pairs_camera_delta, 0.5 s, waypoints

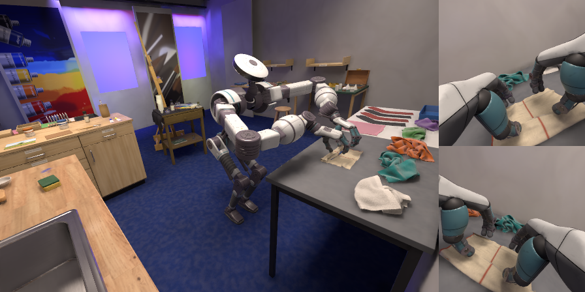R 679 20 1153, 45 82 35, 63 -2 -77, 50, tips 21 23 153, 30 93 154, 6 93 155. L 761 -13 1207, 3 100 4, -55 -2 84, 49, tips 21 -23 153, 30 -93 154, 5 -93 155. Base. Camera 1407, -8 -91 -41

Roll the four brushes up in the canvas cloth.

R: position x=-3 y=-1 z=+16 rotation rx=-3.2 ry=+5.5 rz=-7.3 grip=-1 thumb thumb_x=+0 thumb_y=+0 thumb_z=+0 index index_x=+0 index_y=+0 index_z=+0 middle middle_x=+0 middle_y=-1 middle_z=+0 | L: position x=-10 y=+2 z=+10 rotation rx=-9.6 ry=-0.1 rz=-2.2 grip=-1 thumb thumb_x=+0 thumb_y=-1 thumb_z=+0 index index_x=+0 index_y=+0 index_z=+0 middle middle_x=+0 middle_y=+1 middle_z=+0
